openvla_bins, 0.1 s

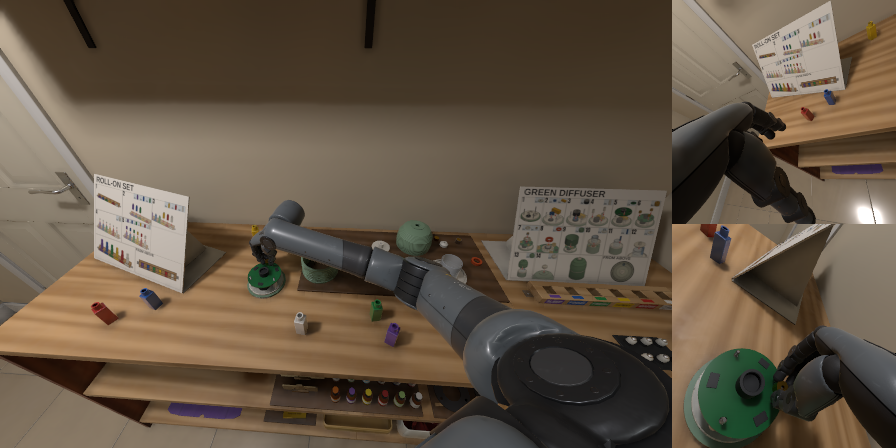R -222 117 740, 1 80 61, -89 -27 37, 9, tips 16 32 123, 24 57 124, 6 58 124, -14 43 56. L -548 206 255, -1 79 61, 43 56 -71, 96, tips 17 13 122, 29 -106 123, 6 -107 125, -18 -107 121. Base. Head -25 38. Camera 611, 0 -79 -62

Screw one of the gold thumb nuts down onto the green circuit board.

129 128 128 128 159 152 0 128 128 128 128 128 128 128 128 128 128 128 128 128 128 128 128 128 128 255 128 128 128 128 128 128 128 128 128 128 128 128 128 128 128 128 128
